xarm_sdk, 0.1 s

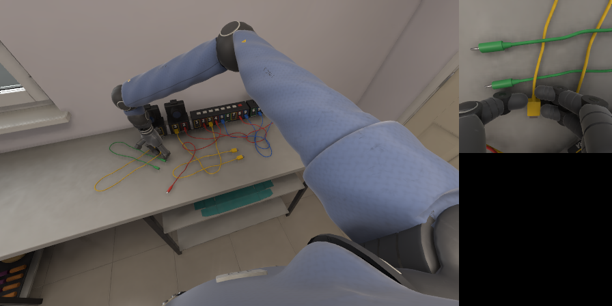R 824 118 4, 10 -6 -99, 81 58 4, 14, tips 0 -23 159, 15 8 160, -15 19 160. Base. Head -19 49. Camera 132 -27 709, 62 -21 -76, -32 -95 0
arm.set_servo_cartesian([824.4, 118.0, 4.3, 177.5, 6.3, 125.3])
arm.set_gripper_position(76)
arm.move_thumb(0.0, -22.9, 159.2)
arm.move_index(15.2, 7.8, 160.4)
arm.move_middle(-15.2, 18.7, 159.9)
base.move(0.0, 0.0, 0.0)
head.move(-18.6, 48.8)

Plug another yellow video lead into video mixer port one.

arm.set_servo_cartesian([824.3, 117.8, 3.2, 177.6, 6.3, 125.4])
arm.set_gripper_position(52)
arm.move_thumb(0.0, -20.0, 158.0)
arm.move_index(15.2, 3.1, 159.8)
arm.move_middle(-15.2, 18.4, 159.7)
base.move(0.1, 0.0, 0.0)
